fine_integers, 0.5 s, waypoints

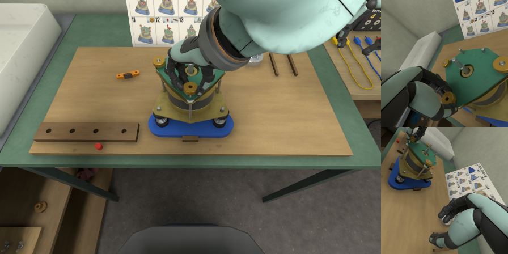R 495 -304 1024, 0 1 -100, 59 81 1, 29, tips 12 18 105, 20 60 105, 6 60 105. L 421 -3 995, 0 0 -100, -53 -85 0, 19, tips 12 -24 104, 20 -55 105, 6 -56 105. Base. Head 0 46. Camera 202 -2 1239, 49 0 -87, 0 -100 0
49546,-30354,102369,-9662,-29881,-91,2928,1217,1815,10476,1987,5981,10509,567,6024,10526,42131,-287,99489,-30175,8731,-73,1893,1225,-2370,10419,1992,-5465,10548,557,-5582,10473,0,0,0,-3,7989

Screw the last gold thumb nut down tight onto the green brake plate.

49541,-30367,102365,-9661,-29880,-93,2920,1233,1813,10481,1990,5985,10507,489,5990,10523,42203,-301,98570,-29327,11213,-40,393,1324,-3664,10118,1890,-4801,10337,518,-4806,10212,0,-1,-1,1,7990
